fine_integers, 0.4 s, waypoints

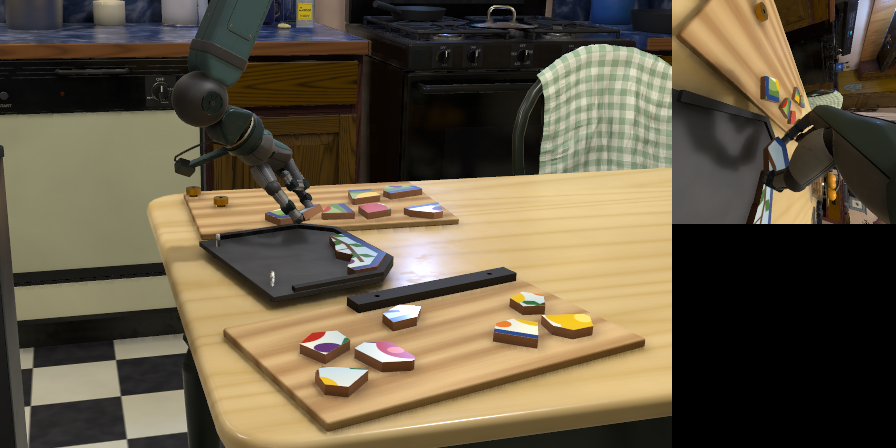R 373 199 810, 57 -17 -80, 29 96 0, 31, tips 14 14 124, 16 75 125, 6 45 63. Base. Camera 409 -1138 1198, 1 96 -29, 100 0 2
37270,19851,81024,3634,24823,-1208,3068,1440,1430,12418,1568,7512,12532,625,4484,6290,0,0,0

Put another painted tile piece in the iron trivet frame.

37503,19583,80953,3652,24727,-1203,1558,1629,2840,12309,1669,6213,12330,627,4493,6293,1,0,3
